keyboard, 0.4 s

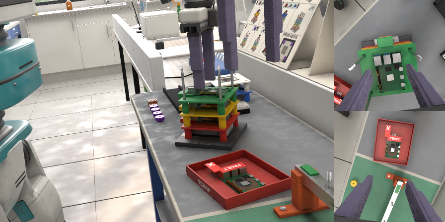R 118 130 631, 0 100 0, 92 0 38, 64. L 64 233 942, 0 100 0, 41 0 91, 66. Base. Camera 379, -3 30 95, 99 11 0

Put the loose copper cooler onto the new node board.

L> a4 r70 w8 e1
